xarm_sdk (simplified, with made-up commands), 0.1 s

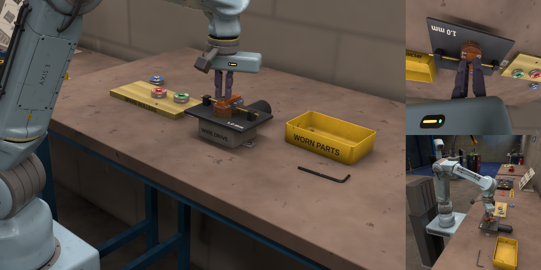R 466 -184 112, 0 0 -100, -46 89 0, 8. Camera -307 -804 478, 68 59 -43, 66 -75 2
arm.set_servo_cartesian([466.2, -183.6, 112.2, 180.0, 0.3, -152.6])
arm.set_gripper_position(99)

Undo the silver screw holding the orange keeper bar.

arm.set_servo_cartesian([464.5, -185.1, 112.2, 180.5, 0.1, -126.6])
arm.set_gripper_position(0)
